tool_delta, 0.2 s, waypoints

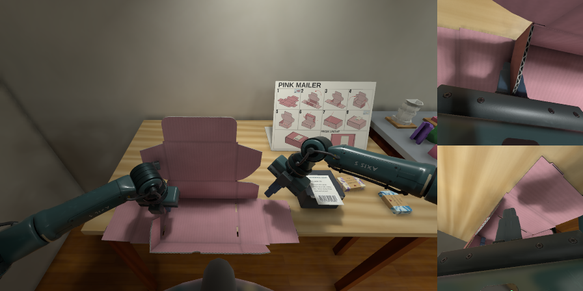R 163 510 372, -43 90 1, 66 32 -68, 0. L -170 557 346, 2 97 23, 100 -1 -4, 2. Base. Head 0 40. Camera 575, 0 64 77, 100 0 0

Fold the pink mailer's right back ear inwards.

R531473510502501516500 L497499510500496500498 E500500
